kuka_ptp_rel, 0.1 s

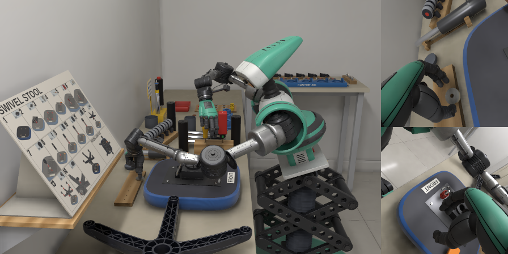R joints 133 36 -92 117 128 -59 -28, 376 45 196, -1 -2 -100, -26 97 -2, 41, tips 15 19 125, 24 74 125, 6 75 126, -10 40 66, -22 39 60. L joints 88 32 -55 63 92 -77 -52, 679 150 47, 0 0 -100, -27 96 0, 44, tips 15 -17 124, 24 -76 125, 6 -76 125, -10 -40 65, -21 -39 59. Torso joints 93. Base. Camera 292 1680 777, 10 -94 -32, -99 -10 -2

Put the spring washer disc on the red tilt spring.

R: GRIP(40.3)
L: PTP_REL {A1 -0.35, A2 -0.01, A3 -0.01, A4 0.00, A5 -0.09, A6 0.28, A7 -0.17}
L: GRIP(45.0)
